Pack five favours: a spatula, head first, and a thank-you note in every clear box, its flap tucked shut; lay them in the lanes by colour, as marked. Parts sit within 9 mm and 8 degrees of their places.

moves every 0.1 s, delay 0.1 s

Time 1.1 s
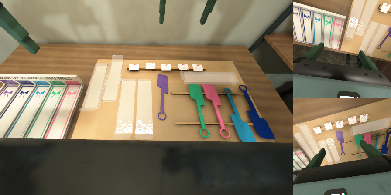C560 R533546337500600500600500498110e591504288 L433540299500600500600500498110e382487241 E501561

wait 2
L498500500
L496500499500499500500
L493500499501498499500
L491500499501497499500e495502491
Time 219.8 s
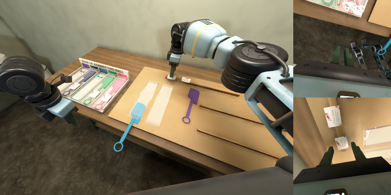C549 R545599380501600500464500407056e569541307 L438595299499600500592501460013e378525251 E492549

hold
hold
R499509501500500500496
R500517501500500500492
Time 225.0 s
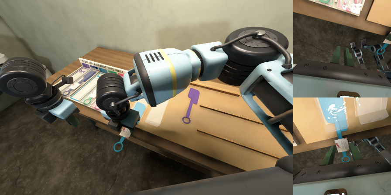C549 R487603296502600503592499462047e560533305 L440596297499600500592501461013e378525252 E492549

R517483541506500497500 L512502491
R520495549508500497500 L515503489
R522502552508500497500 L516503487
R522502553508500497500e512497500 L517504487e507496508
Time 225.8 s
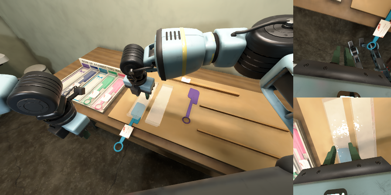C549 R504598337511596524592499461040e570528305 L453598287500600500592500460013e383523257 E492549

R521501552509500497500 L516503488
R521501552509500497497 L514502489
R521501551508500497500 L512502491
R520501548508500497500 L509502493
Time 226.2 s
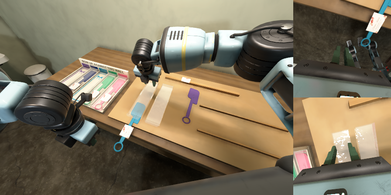C549 R514599362516592537592499461037e571531306 L459600281500600500592500461013e387523262 E492549

R515500538507500497500 L508502493
R510500527505500498500 L507501494
R505501514 L504501496
hold
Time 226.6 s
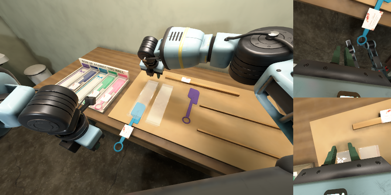C549 R519599374519588543592499461037e570533306 L462600279500600500592500460013e389523264 E492549

hold
L500500500
R500499500
hold
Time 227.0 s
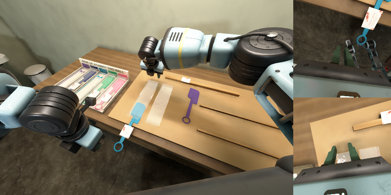C549 R519599375519588543592499461037e570534306 L462600279500600500592500460013e389523264 E492549

R500504500 L511502495e510495508
R500512500 L529507486501501500500
R500518499 L537513483
R500517499 L532520488
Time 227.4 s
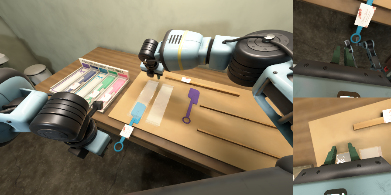C549 R519602375519588543592499461037e569535306 L470602275500600501591500459013e395522268 E492549

R499513498 L519520496
R498507497 L509515502
R498502496e498496500 L504508505
R498501495e498495500 L502503506502500499500
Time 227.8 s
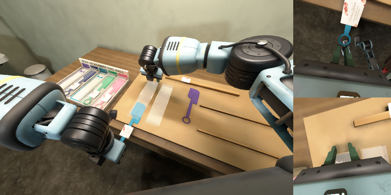C549 R519607374519588543592499461037e569537306 L478609273500600501591500460013e405526277 E492549

R498500495e502497499 L502500507505500497500
R498501493 L503499509507500496500
R497500492 L505500512510500496500
R496501490 L506500515512500495500
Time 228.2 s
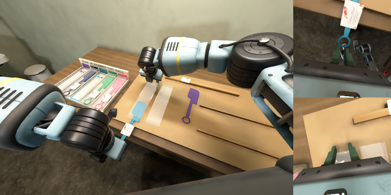C549 R518607371519588543592500461037e569536306 L479610277504600509592500460013e404527277 E492549

R496500490 L507500517514500494500
R495500489 L507500518515499494500
R495501488 L508500518516500494500e498505501
R495501488 L508499519516500494500
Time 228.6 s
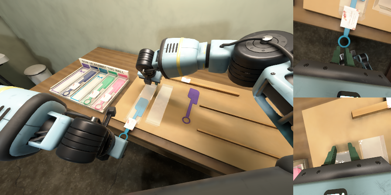C549 R516607367518588543592500461037e570535306 L482610284513595529592500460013e403529276 E492549

R495501488 L508499519515500493500
R495500489 L507499518514500493500
R495500489 L506499516513500494500
R496500491 L506499514512500495500
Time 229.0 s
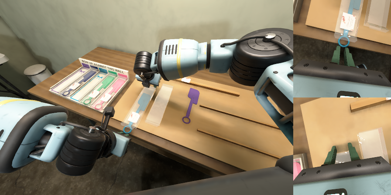C549 R514607362519588543592499461037e570534306 L486609292522585548592499460013e402534276 E492549

R497501493 L505500512510500496500
R498501495 L503500509507500498500
R499500497 L500499500500500500500e503495501
L496498489491500504500e502484500
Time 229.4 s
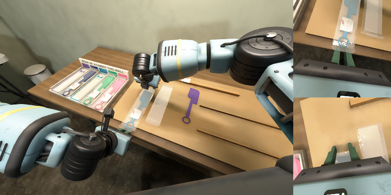C549 R513607359519588543592499461037e570533306 L487609296526577558592499460013e402539277 E492549

L493493483485500507500e503475499
Re501500500 L492486482483500507500e502469496
L494482486482500507500e504468495
L497476494482500507500e507468495
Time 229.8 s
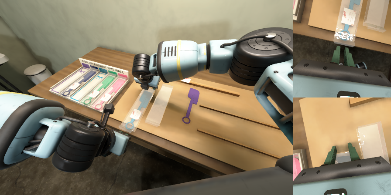C549 R513607359519588543592499461037e570534306 L484605289518590541592500460013e402529276 E492549

L501478502483500507500e510474498
L504485509484500507500
L506494511487500505500
L506501512492500503500
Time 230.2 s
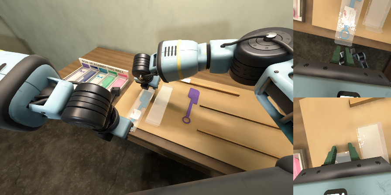C549 R513607359519588543592499461037e570534306 L485597291508598518592500460013e406519275 E492549

L503509508496500502500
L501516502498500501500
L499519499498500501500
L499520498497500501500e505509505
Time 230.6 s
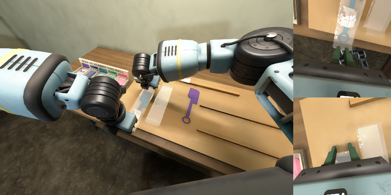C549 R513607359519588543592499461037e570534306 L486602293505599512592500460013e410521278 E492549

R499500499 L499519499497500501500
R499500498 L500515499497500501500
R498500495 L500510500
R497501492
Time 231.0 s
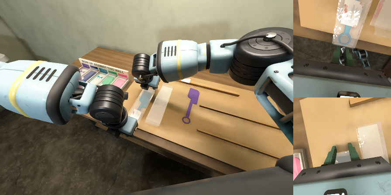C549 R512607358519588543592499461037e570534306 L486609293503600507592500460013e412526280 E492549

R496501490
R495501489 L500500500500500500500
R495501489
R495501490 L501499503
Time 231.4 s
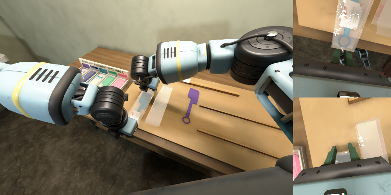C549 R512607355519588544592500461037e570533306 L486610292503600506591500460013e412526281 E492549

hold
R495501493
R495501493
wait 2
R498500499 L499498498501499500500
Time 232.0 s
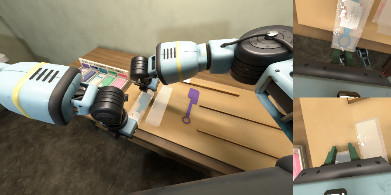C549 R511606355519588544592499461037e569533306 L485610292502600505591500459013e412526281 E492549

R501497504 L496495490500499500508
R503487506 L496492490
R504478503 L498489495499500500516
R513476493496500502500 L500487498498500501500
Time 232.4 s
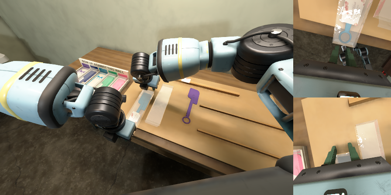C549 R512602356519588543592499461037e571530306 L484607289502600504592500460029e410525279 E492549

R526481485493501503500 L500487500498500501513
R537490478490502504500e545489493 L502489504
R542500473488502505500e549495491 L504490509499500501515e506494501
R544503472488502505500 L505491513499500501500e508494502
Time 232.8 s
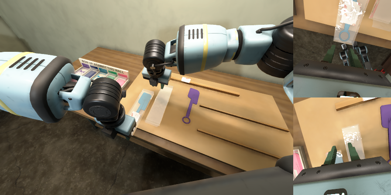C549 R526597347514594531592500460037e588526303 L485602290501600502592500460056e411522279 E492549

R544503472488502505497 L507491515499500500513e509497503
R544504471488502505500 L506493515499500500500e508499503
R543503471488502506500 L506494514499500500507e508499503
R542503472488502505500 L505496512
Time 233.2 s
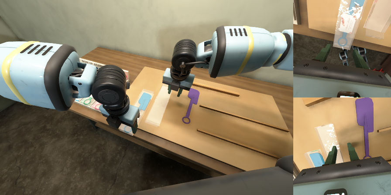C549 R544598334506599514590500457034e610528295 L487599296500600501592500460077e414521280 E492549

R539502474488502505500 L504498511500500500507
R531502480491501504500 L504499510
R522501486494501502500 L504499509
R511501492496501501500 L502499505
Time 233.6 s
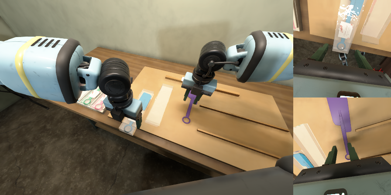C549 R557599326500600502590500456034e622530288 L489598300500600500592500460084e416521281 E492549

hold
hold
hold
R501511501500500499496 L500510501500500500494
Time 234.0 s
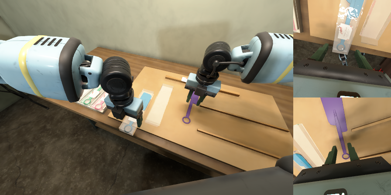C549 R559599325500600499589500455034e624531286 L489598301500600500592500460084e417522281 E492549

R501521501500500499492 L500520502500500500488
R500524500500500500500 L500525502
R499521500e498505503 L500521501
R500514500 L500513500
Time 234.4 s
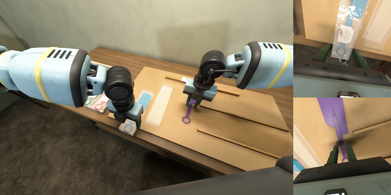C549 R559607325500600499589499455026e624534287 L489606302500600500592500460072e418526282 E492549

R500506500 L500507500
R500502500
hold
R500501500500500500482 L500500500500500500487
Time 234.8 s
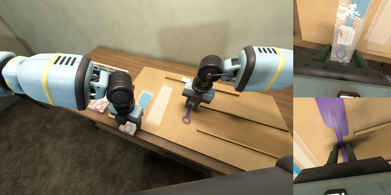C549 R559609325500600499589499455026e623535288 L489608302500600500592500460072e418528283 E492549

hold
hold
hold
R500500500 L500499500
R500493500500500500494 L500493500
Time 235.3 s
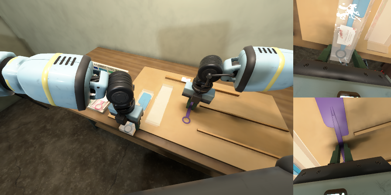C549 R559609325500600499589499455013e623535288 L489608302500600500592500460061e418528283 E492549

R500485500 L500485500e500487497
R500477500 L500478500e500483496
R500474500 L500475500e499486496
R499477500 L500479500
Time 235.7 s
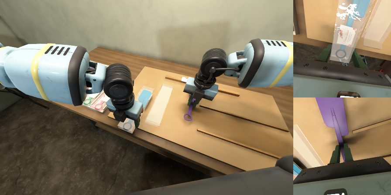C549 R559601325500600500589500455014e624532286 L489600302500600501592500460061e417522282 E492549

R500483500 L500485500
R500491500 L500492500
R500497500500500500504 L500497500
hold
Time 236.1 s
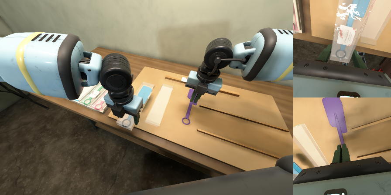C549 R559596325500600499589500455004e624530286 L489596302500600500592500460061e417521281 E492549

hold
R499510498500500500518 L488500504
R499519497500500500523 L475501509
R498525497 L461501514
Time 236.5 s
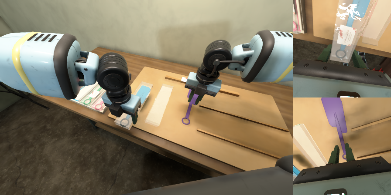C549 R558599324500600499589500455027e624530286 L486596303500600500592500460061e415521281 E492549

R498524498 L453501517e468503484
R499521498 L448501519e468503482
R500516499 L448501519e469505481
R500509500 L448501519e471506481
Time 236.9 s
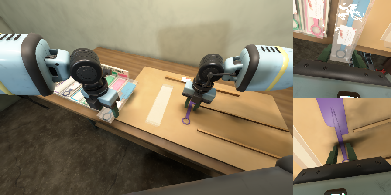C549 R558608323500600499589500455029e623535287 L466596311500600500592500460061e402522274 E492549

L448502519500501501500e475506482
L448501520e478506483
L448502519e481506484
L447501520e483506485
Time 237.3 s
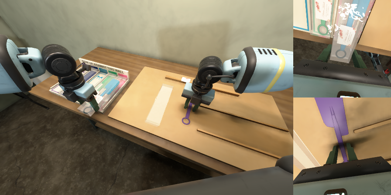C549 R558609323500600499589500455029e623536288 L444597319500600500591500459061e391526266 E492549

L448501519e486508488
L450500520e489504489
L452502518
L461501515
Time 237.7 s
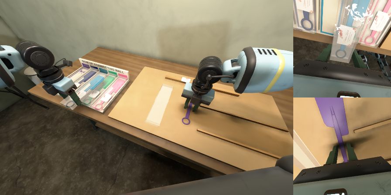C549 R558610324500600499589500455029e623536288 L422598328499600500591500459061e385529261 E492549

L473501510
L486500505501501500500
hold
hold
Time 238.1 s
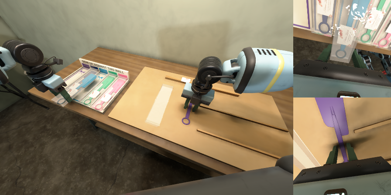C549 R558610324500600499589500455029e623536288 L412598331500600500591500458061e383531260 E492549

R501502500500500500479
hold
hold
hold
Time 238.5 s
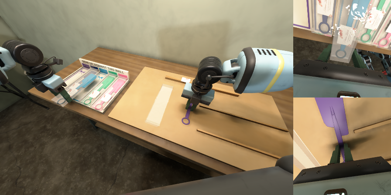C549 R558610324500600499589500455013e623536288 L412598331499600500591501458061e383531260 E492549

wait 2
R500501500 L500500501
R500496500
R500488500
R500478500
R500473500
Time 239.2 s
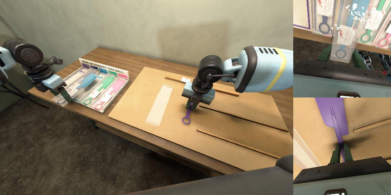C549 R558608324500600499589500455013e623535287 L412598331499600500591501458061e383531260 E492549

R500475500
R500481500
R500490500
hold
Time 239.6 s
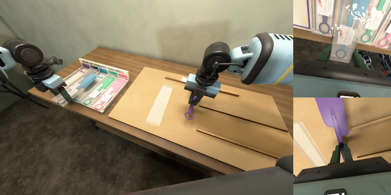C549 R558597324500600499589500455013e624531286 L412598331499600500591501458061e383531260 E492549

hold
R493500493500499500500 L500505500
R485500483e495494503 L500510500
R476500474500499500500 L500513500
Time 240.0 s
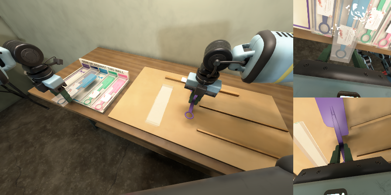C549 R557597322500600499589500455013e624531286 L412599331499600500591501458061e383531260 E492549

R471499469500498500500 L500512500
R469500466 L500511500
R468500466500498500500 L500511500
R467500465e477492514 L500508500
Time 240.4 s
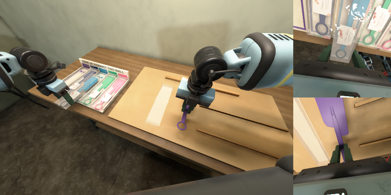C549 R546597310501600500590499457013e619528290 L412604331499600500591501458061e383533261 E492549

R468500465500498501500 L500505500e501499503
R469499466 L500503500
R471499468499498500500 L500502500
R476500474 L500502500
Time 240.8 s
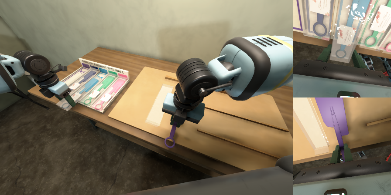C549 R532596295500600500591500460013e607525296 L412607331499600500591501458061e384533261 E492549

R483500481500499500500 L500501500500500500510
R491500490
hold
hold
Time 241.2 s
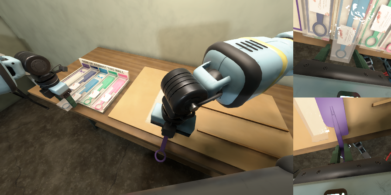C549 R524596287501600500592499461013e598524300 L412607331499600500591501459071e384534261 E492549

hold
hold
R491501493
R480502484e473495507
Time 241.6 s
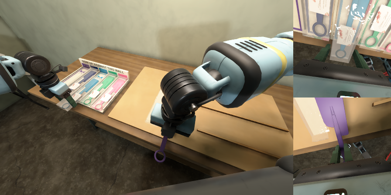C549 R524596287500600500592499461013e598525300 L412607331499600500591501458071e384534261 E492549

R468503475
R461503469
R458504466
R459505467
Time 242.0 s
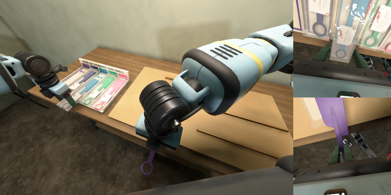C549 R512597277501600500592499461013e581523304 L412607331499600500591501458071e384534261 E492549

R466513472e451504500
R475521480
R490522497
R503517514
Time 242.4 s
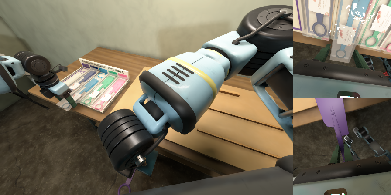C549 R498603265501600500592499461013e560525304 L412607331499600500591501458071e384534261 E492549

R511510525
R513504531
R515501537
R516501539
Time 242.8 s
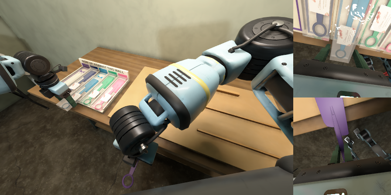C549 R500608274500600500592500461013e567529305 L412607331499600500591501458071e384534261 E492549

R515501534e525499499
R512501525e518499499
R506502515502500499500e508499500
R502503507502500499514e501500500
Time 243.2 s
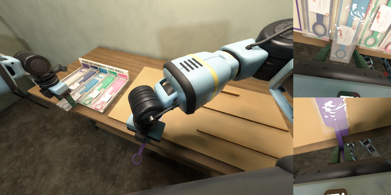C549 R506608288500600500592499461013e578530305 L412607331499600500591501459071e384534261 E492549

R500503502e498500500
R500501501501500500500
hold
hold
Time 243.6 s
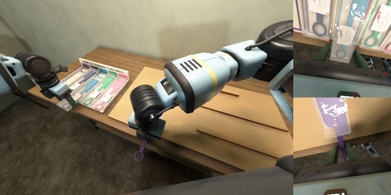C549 R507609290501600502592499461027e578530305 L412608331499600500591501458071e384534261 E492549

hold
R500492499 L496499492496500502500
R500484499 L493499483492500503500
R500477500 L492498480491500504500
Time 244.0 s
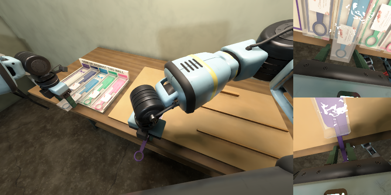C549 R507608290501600502592500461027e578529305 L411607330498600498591501458071e384534261 E492549

R500474500 L492499481491500504500
R500477500 L492499482491500504500
R500483500500500499524 L493499483492500503464
R500491500 L495499490495500502500
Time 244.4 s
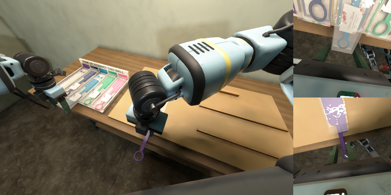C549 R507598290501600502592500461027e580524304 L408607322492599485591501458071e383533260 E492549

R500497500500500500500
L500500500
hold
hold
